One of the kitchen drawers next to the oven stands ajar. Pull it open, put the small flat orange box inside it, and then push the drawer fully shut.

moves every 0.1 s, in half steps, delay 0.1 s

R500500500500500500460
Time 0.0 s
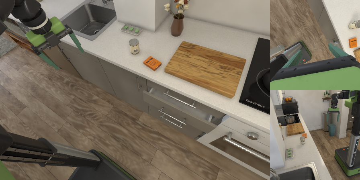C558 R418598345501600509576494565110e414531315

R514500496503498500460
R533498492504498501460
R566498485507494501460
R594496480510492501465
R616496476514490499500
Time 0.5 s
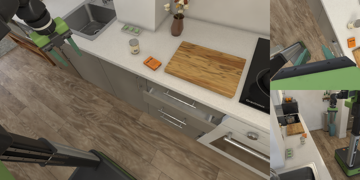C558 R424598344500599511575493566050e417531313

R627494472517490499500
R634494470517490499500
R637492470517488499500
R637490470517488499500
R637490470517488499500
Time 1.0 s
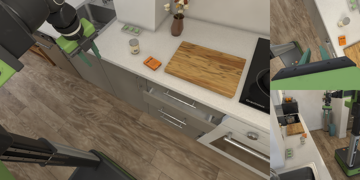C558 R449597339498598522569485570037e438531302

R637488467517488499500
R637488467517490499500
R635488469517490499500
R637488470515490497500
R637486470515488497500
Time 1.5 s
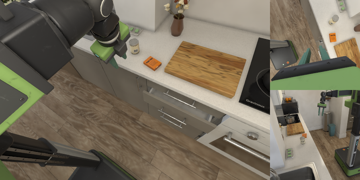C558 R478594332496594534563476574037e465531289

R637486470517488499500
R635484469516488500500
R635484469516488500500
R635484469517490499500
R637482470517490499500
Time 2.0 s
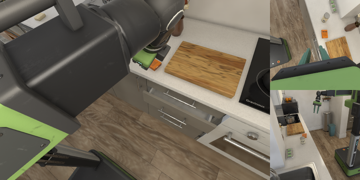C558 R501592327493590542558469576037e485531282

R635482469517490499500
R635480469517488499500
R628482471514490499500
R619482473514490499500
R599484477511492499500
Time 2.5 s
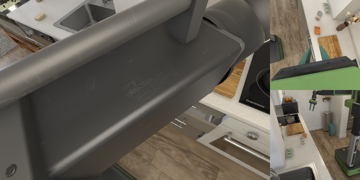C558 R529588320489585552551460576037e516531272

R579486481510494498500
R554490486506496500500
hold
R514498496
hold
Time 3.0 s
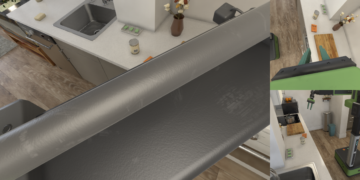C558 R540586318487582555549457576037e526531269

hold
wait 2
R500504500
R500510500e498512499
R500518500e498520499
R500528500e498528499
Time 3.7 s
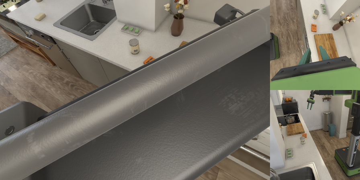C558 R540588318488582555549457576037e527532269

R500536500e498538499
R500546500e498546499
R500554500e500552500
R500562500e499558502
R500570500e499560504
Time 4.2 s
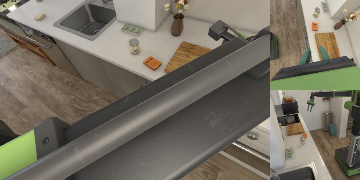C558 R540596318488582555549457576037e527541269

R500574500e498562506
R500574500e498562506
R501572498503500500500e497562503
R501572498e499562502
R501570498e500562500
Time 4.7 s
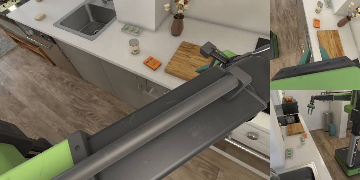C558 R540608318488583554549458576037e526551270

R500568500e500562500
R500568500e500562500
R500570500e500562503
R500568500e500562500
R500568500e500562500
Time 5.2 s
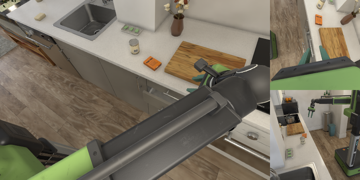C558 R540621318488583554549457576037e526564269

R500570500e500562500
R501570498e502562501
R501572498e500562503
R500572500e500562503
R500568500e500562500
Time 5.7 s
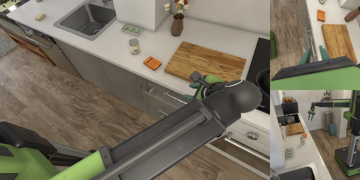C558 R540634318488583554549458576037e526579269

R500568500e500562500
R500570500e500562500
R500570500e500562500
R500570500e499562502
R500570500e500562500
